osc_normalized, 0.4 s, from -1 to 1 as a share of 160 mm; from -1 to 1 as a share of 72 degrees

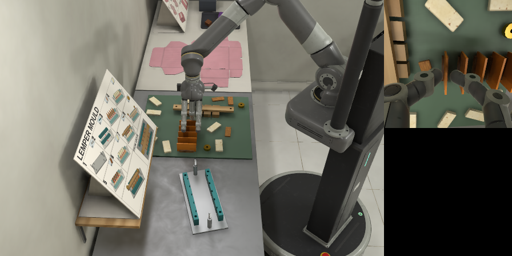R 492 342 92, -6 6 -100, -64 76 9, 10, tips 0 -20 176, 30 123 159, 0 13 177, -30 122 159. Base. Camera -472 1307 1269, 52 -52 -68, -72 -70 -2

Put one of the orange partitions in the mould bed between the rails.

[0.000, 0.002, -0.147, 0.000, 0.000, 0.014, 0.86, 0.000, -0.006, 0.007, 0.000, 0.001, -0.003, 0.000, 0.043, 0.013, 0.000, 0.005, -0.006, 0.000, 0.000, 0.000]
